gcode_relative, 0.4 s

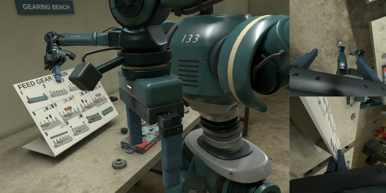R 410 -522 276, 7 64 -77, -54 67 51, 3. L 326 262 306, 0 0 -100, 0 -100 0, 110. Base. Camera 445 543 492, -36 -88 -30, -92 40 -6

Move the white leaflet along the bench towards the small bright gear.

T1 G91 G1 X0.0 Y0.0 Z0.0 A0.0 B0.0 C0.0 S0.2
M100 (base) 26.8 16.6 0.0
